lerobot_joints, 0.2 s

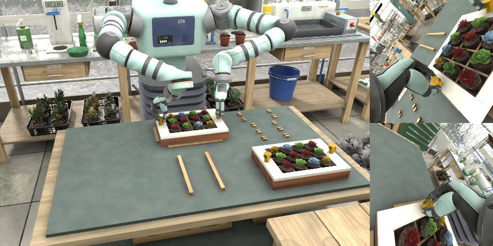R joints 89 31 -92 80 154 -129 -108, 431 -117 87, 0 0 -100, -78 -62 0, 18, tips 13 24 105, 18 55 106, 3 55 105. L joints 79 59 -91 127 56 -76 109, 431 117 88, -1 1 -100, -97 26 1, 17, tips 13 -22 104, 17 -53 106, 3 -50 105. Torso joints 272. Base. Camera 1549 -257 699, -85 18 -49, 21 98 0
{"right_j1.pos": 89.1, "right_j2.pos": 31.4, "right_j3.pos": -92.4, "right_j4.pos": 79.5, "right_j5.pos": 154.4, "right_j6.pos": -128.5, "right_j7.pos": -107.7, "right_grip.pos": 23, "right_thumb_x.pos": 13.0, "right_thumb_y.pos": 23.9, "right_thumb_z.pos": 104.6, "right_index_x.pos": 18.3, "right_index_y.pos": 54.6, "right_index_z.pos": 105.6, "right_middle_x.pos": 3.4, "right_middle_y.pos": 54.8, "right_middle_z.pos": 105.3, "left_j1.pos": 79.0, "left_j2.pos": 58.5, "left_j3.pos": -90.8, "left_j4.pos": 127.1, "left_j5.pos": 56.5, "left_j6.pos": -76.5, "left_j7.pos": 109.1, "left_grip.pos": 21, "left_thumb_x.pos": 12.9, "left_thumb_y.pos": -21.8, "left_thumb_z.pos": 104.1, "left_index_x.pos": 17.5, "left_index_y.pos": -53.5, "left_index_z.pos": 106.0, "left_middle_x.pos": 3.2, "left_middle_y.pos": -49.8, "left_middle_z.pos": 105.1, "t1.pos": 272.5, "forward.pos": 0.0, "left.pos": 0.0, "turn_left.pos": 0.0}

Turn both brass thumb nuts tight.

{"right_j1.pos": 88.0, "right_j2.pos": 34.9, "right_j3.pos": -92.0, "right_j4.pos": 76.3, "right_j5.pos": 159.2, "right_j6.pos": -117.9, "right_j7.pos": -96.6, "right_grip.pos": 4, "right_thumb_x.pos": 14.0, "right_thumb_y.pos": 34.9, "right_thumb_z.pos": 101.6, "right_index_x.pos": 17.3, "right_index_y.pos": 46.4, "right_index_z.pos": 103.6, "right_middle_x.pos": 3.4, "right_middle_y.pos": 50.8, "right_middle_z.pos": 104.3, "left_j1.pos": 82.3, "left_j2.pos": 64.5, "left_j3.pos": -95.5, "left_j4.pos": 123.3, "left_j5.pos": 57.1, "left_j6.pos": -45.7, "left_j7.pos": 68.3, "left_grip.pos": 3, "left_thumb_x.pos": 13.3, "left_thumb_y.pos": -31.9, "left_thumb_z.pos": 101.6, "left_index_x.pos": 16.8, "left_index_y.pos": -44.1, "left_index_z.pos": 103.4, "left_middle_x.pos": 3.6, "left_middle_y.pos": -46.9, "left_middle_z.pos": 103.7, "t1.pos": 271.3, "forward.pos": -0.1, "left.pos": 0.0, "turn_left.pos": 0.0}
